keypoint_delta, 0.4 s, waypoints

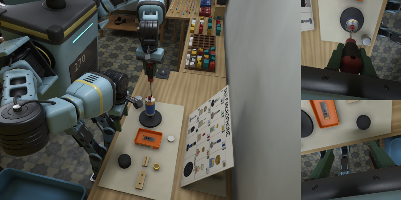R -126 638 515, -1 100 -1, -22 -1 -98, 74. L -9 562 737, 1 100 0, -95 1 32, 31. Base. Camera 889, -1 71 70, 100 2 0

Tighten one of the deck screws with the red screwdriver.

R500500500 L502500500531499472468500526 B500500500
